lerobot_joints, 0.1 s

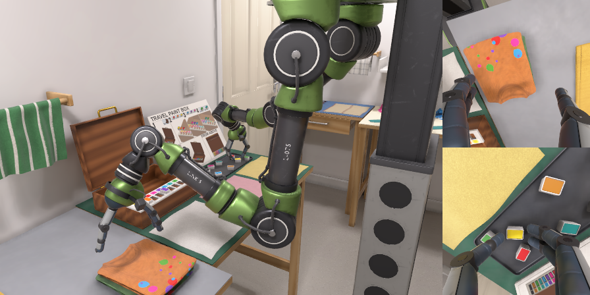R joints 17 39 47 -38 -101 -71, 616 -455 36, 0 0 -100, 63 78 0, 37, tips 0 -28 146, 12 26 147, -12 27 147. L joints 20 -1 127 -29 -97 -142, 417 399 158, 0 0 -100, 34 94 0, 126, tips 0 75 145, 12 -74 147, -12 -74 147. Torso joints 643. Base. Camera -167 873 640, 52 -78 -34, -84 -54 -2
{"right_j1.pos": 17.2, "right_j2.pos": 39.3, "right_j3.pos": 47.2, "right_j4.pos": -37.5, "right_j5.pos": -101.1, "right_j6.pos": -70.8, "right_grip.pos": 29, "right_thumb_x.pos": 0.0, "right_thumb_y.pos": -27.9, "right_thumb_z.pos": 145.6, "right_index_x.pos": 11.5, "right_index_y.pos": 25.9, "right_index_z.pos": 147.0, "right_middle_x.pos": -11.5, "right_middle_y.pos": 26.8, "right_middle_z.pos": 147.0, "left_j1.pos": 20.0, "left_j2.pos": -0.9, "left_j3.pos": 127.3, "left_j4.pos": -29.4, "left_j5.pos": -96.9, "left_j6.pos": -141.5, "left_grip.pos": 100, "left_thumb_x.pos": 0.0, "left_thumb_y.pos": 75.2, "left_thumb_z.pos": 145.4, "left_index_x.pos": 11.5, "left_index_y.pos": -74.1, "left_index_z.pos": 146.5, "left_middle_x.pos": -11.5, "left_middle_y.pos": -74.1, "left_middle_z.pos": 146.5, "t1.pos": 643.0, "forward.pos": 0.0, "left.pos": 0.0, "turn_left.pos": 0.0}

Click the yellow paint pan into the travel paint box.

{"right_j1.pos": 17.2, "right_j2.pos": 39.7, "right_j3.pos": 45.7, "right_j4.pos": -37.6, "right_j5.pos": -99.7, "right_j6.pos": -70.8, "right_grip.pos": 30, "right_thumb_x.pos": 0.0, "right_thumb_y.pos": -28.4, "right_thumb_z.pos": 146.0, "right_index_x.pos": 11.5, "right_index_y.pos": 26.0, "right_index_z.pos": 147.0, "right_middle_x.pos": -11.5, "right_middle_y.pos": 26.9, "right_middle_z.pos": 146.9, "left_j1.pos": 20.0, "left_j2.pos": -0.9, "left_j3.pos": 127.3, "left_j4.pos": -29.4, "left_j5.pos": -96.9, "left_j6.pos": -141.5, "left_grip.pos": 100, "left_thumb_x.pos": 0.0, "left_thumb_y.pos": 75.2, "left_thumb_z.pos": 145.4, "left_index_x.pos": 11.5, "left_index_y.pos": -74.1, "left_index_z.pos": 146.5, "left_middle_x.pos": -11.5, "left_middle_y.pos": -74.1, "left_middle_z.pos": 146.5, "t1.pos": 643.0, "forward.pos": 0.0, "left.pos": 0.0, "turn_left.pos": 0.0}
